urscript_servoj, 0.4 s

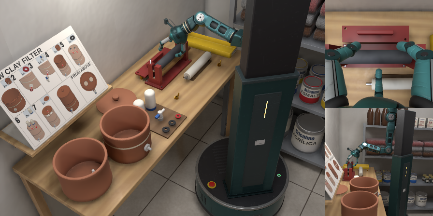R joints -47 -6 110 42 -58 101, 314 345 925, 35 39 -85, 36 -90 -26, 89, tips 0 -53 153, 46 26 153, -45 26 153. Torso joints 780. Base. Camera -1302 530 2021, 73 -6 -68, -13 -99 -6
servoj([-0.8225, -0.1026, 1.9247, 0.7283, -1.0151, 1.7679])
rq_move(102)
set_thumb([0.000, -0.053, 0.153])
set_index([0.046, 0.026, 0.153])
set_middle([-0.045, 0.026, 0.153])
set_torso([0.780])
set_base([0.000, 0.000, 0.0000])

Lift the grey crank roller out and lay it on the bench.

servoj([-0.8227, -0.0731, 1.7367, 0.8077, -0.8998, 1.6315])
set_index([0.046, 0.027, 0.152])
set_base([0.000, 0.000, -0.0001])
